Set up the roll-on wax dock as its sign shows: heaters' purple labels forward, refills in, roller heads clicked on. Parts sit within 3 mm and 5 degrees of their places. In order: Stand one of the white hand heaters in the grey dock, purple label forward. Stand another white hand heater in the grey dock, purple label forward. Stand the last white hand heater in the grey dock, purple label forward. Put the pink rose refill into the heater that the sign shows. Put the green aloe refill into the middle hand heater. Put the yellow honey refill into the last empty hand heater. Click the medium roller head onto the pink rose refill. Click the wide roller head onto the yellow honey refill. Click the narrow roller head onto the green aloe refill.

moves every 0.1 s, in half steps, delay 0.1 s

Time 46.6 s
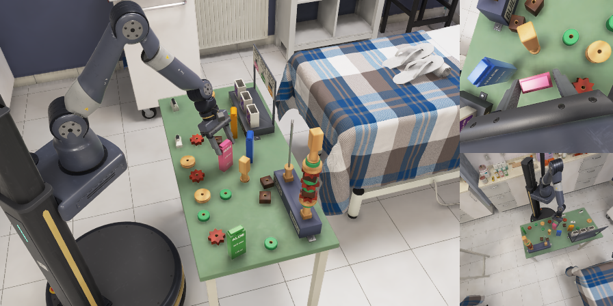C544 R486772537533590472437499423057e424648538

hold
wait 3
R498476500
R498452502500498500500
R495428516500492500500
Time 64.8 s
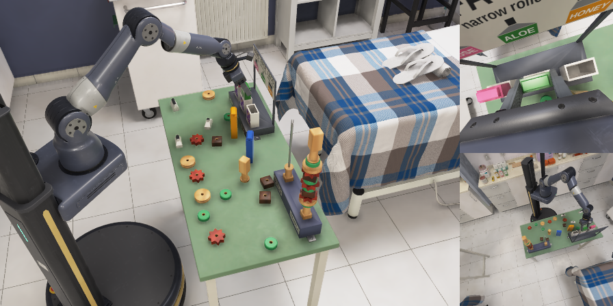C544 R507765614542590511526499403051e426665564

R498506498
R498500498
hold
hold
R498500498500500500510
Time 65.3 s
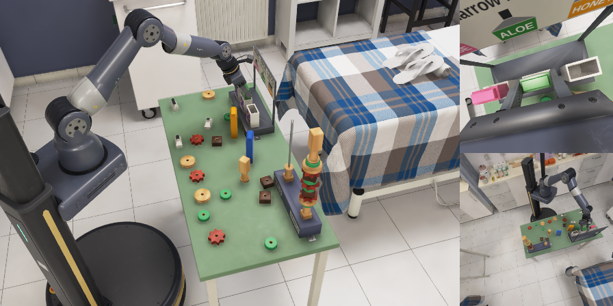C544 R507767614543590511526499403051e427666564

hold
hold
hold
R498486498
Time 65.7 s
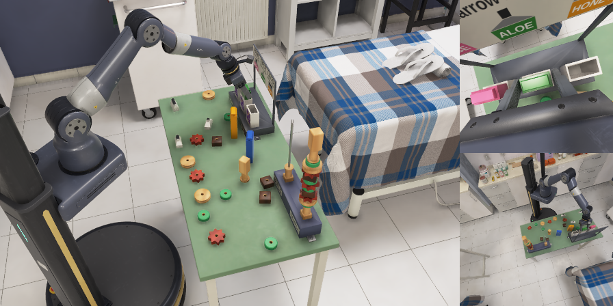C544 R507768614542590511526499403061e427666564

R498464498
R490442495500504500500
R475428488500510500500
R450438474500514500500
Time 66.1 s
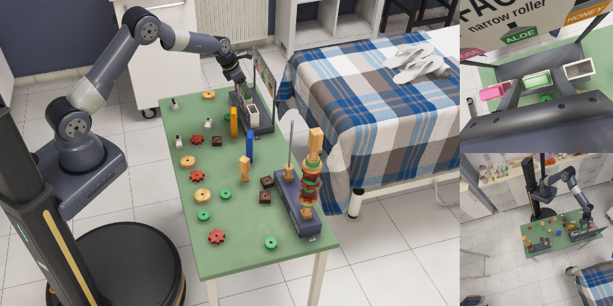C544 R506761613543590510524499403061e425662563

R427464458500516500500
R427488438500518502510
R444496419500518502500
R469504407500518500500
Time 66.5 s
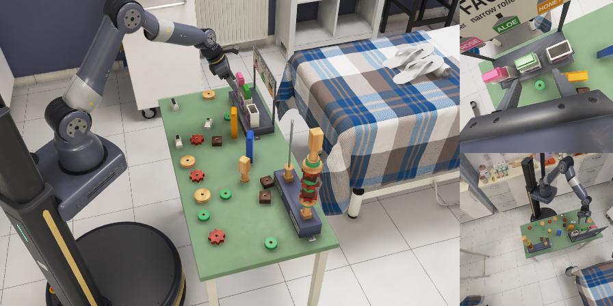C544 R493752605543590505513499401062e415649557

R488512405500518500500
R498522426500514500500
R502530456500508500500
R501526482500504500500
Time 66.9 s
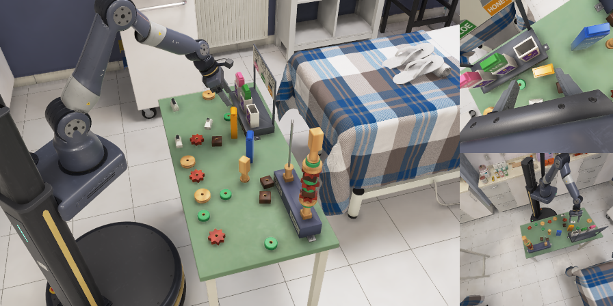C544 R489755586544590500501500400071e413644550

hold
R498502498
hold
hold
R510524501
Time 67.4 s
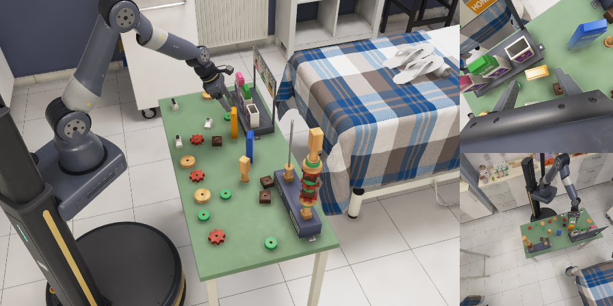C544 R489758584544590499499500400071e415645550

R518548499
R520556500
R516548499
R510536499
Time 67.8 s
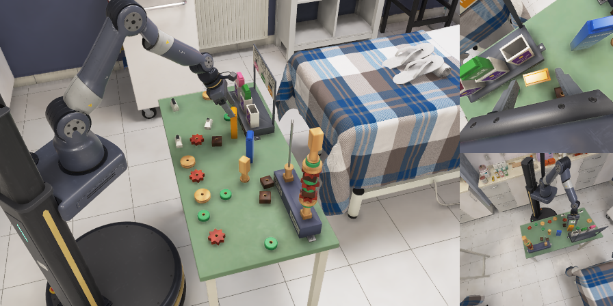C544 R492767584544590499499500400071e420651553

R504522498
R500510498
hold
hold
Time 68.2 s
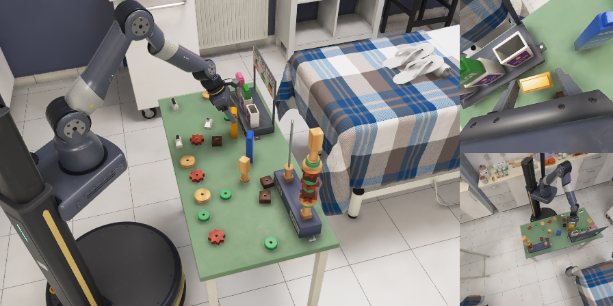C544 R494773584544590499499500400071e423654554

R498498500500500500477
hold
hold
hold
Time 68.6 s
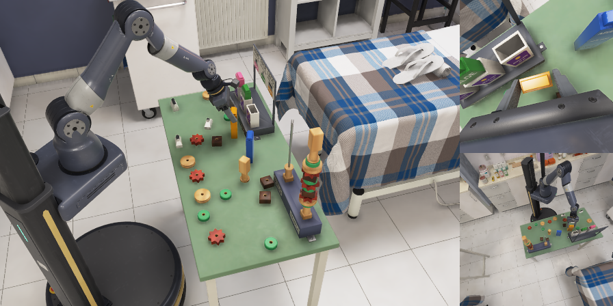C544 R494773584544590499499500400057e423654554

hold
hold
R500478498500500500496
R500454498
R500428500500496500500
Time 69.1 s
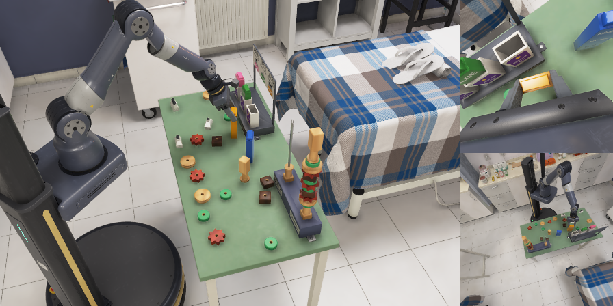C544 R494771584543590499499499400051e423654554

R502414502500490500500
R508406505500484500500
R517406507500482500500
R535414515500482500500
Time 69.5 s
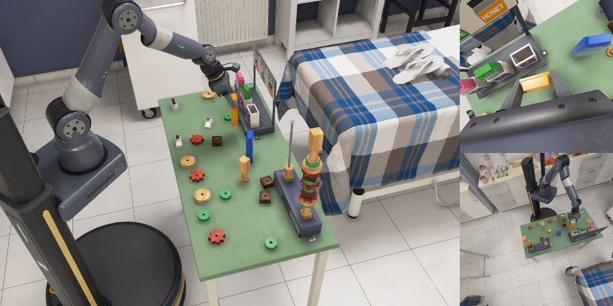C544 R495754585543590502506499400051e416645549

R553428520500480500500
R564458525500482500500
R568484528502486498500
R549510520502490498500
